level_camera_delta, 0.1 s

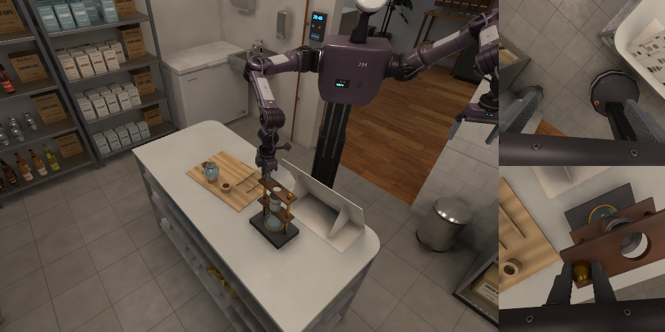R 69 804 877, -1 100 0, 37 0 -93, 23. L 769 553 803, 0 100 0, -97 0 23, 110. Base. Camera 1087, 0 65 76, 100 0 0

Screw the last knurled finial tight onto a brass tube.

R500499501499550500489 L500500501 B500500500
